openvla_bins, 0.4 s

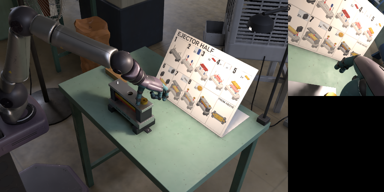R 27 14 1192, 0 76 64, 94 -21 26, 90, tips 15 -6 124, 24 99 125, 6 99 125, -10 41 64, -21 39 59. Base. Camera 918, 0 -77 -64

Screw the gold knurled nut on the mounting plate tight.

140 118 140 128 128 128 215 128 129 128 128 128 128 128 128 128 128 127 130 128 128 128 128 128 128
